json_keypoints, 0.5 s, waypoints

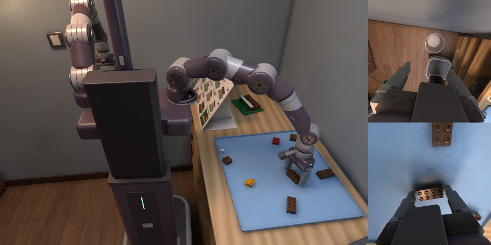R -153 -644 28, 1 1 -100, -93 -36 -1, 78. L 476 225 197, 0 0 -100, 0 -100 0, 94. Base. Camera -866 -194 886, 79 0 -62, -3 -100 -4
{"right": {"points": [-153.6, -645.1, 147.5, -107.4, -626.8, 27.9, -198.5, -662.0, 27.2]}, "left": {"points": [476.3, 224.7, 317.1, 476.2, 167.8, 197.0, 476.2, 281.8, 197.1]}, "base": [0.0, 0.0, 0.000]}

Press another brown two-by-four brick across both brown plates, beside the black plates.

{"right": {"points": [-152.7, -644.9, 143.5, -126.0, -634.2, 23.5, -179.9, -654.7, 23.5]}, "left": {"points": [476.7, 225.0, 316.8, 476.6, 168.1, 196.8, 476.6, 282.1, 196.8]}, "base": [0.7, 0.1, 0.000]}
